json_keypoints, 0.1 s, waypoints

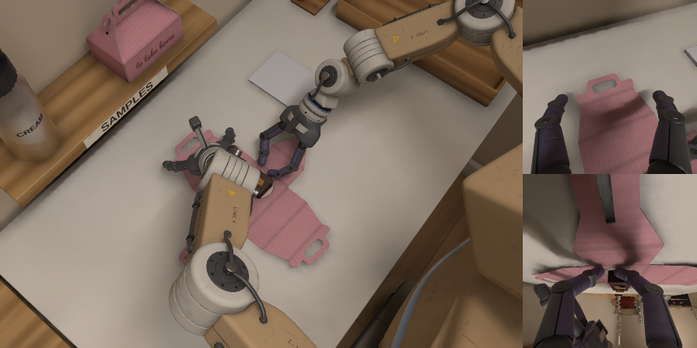R 491 -49 16, 13 66 -74, -98 19 -1, 14, tips 0 -16 145, 0 14 146. L 618 24 37, 61 -27 -74, -32 -94 7, 126, tips 0 74 146, 0 -73 147. Base. Camera 185 349 1003, 28 -34 -90, -75 -66 2
{"right": {"points": [475.2, -128.3, 104.5, 507.6, -52.2, 16.0, 474.3, -45.8, 15.8], "thumb": [0.0, -16.4, 145.5], "index": [0.0, 14.1, 145.8]}, "left": {"points": [544.5, 56.0, 126.6, 594.6, -44.8, 42.6, 641.8, 93.0, 32.3], "thumb": [0.0, 73.8, 146.4], "index": [0.0, -72.9, 146.8]}, "base": [0.0, 0.0, 0.000]}

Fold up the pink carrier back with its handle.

{"right": {"points": [474.1, -128.3, 101.1, 503.6, -52.2, 11.9, 474.6, -46.8, 11.8], "thumb": [0.0, -14.7, 144.6], "index": [0.0, 10.4, 144.9]}, "left": {"points": [544.1, 55.9, 126.3, 594.8, -45.0, 42.8, 641.1, 93.1, 31.8], "thumb": [0.0, 74.1, 146.0], "index": [0.0, -73.7, 146.6]}, "base": [0.4, 0.4, 0.000]}
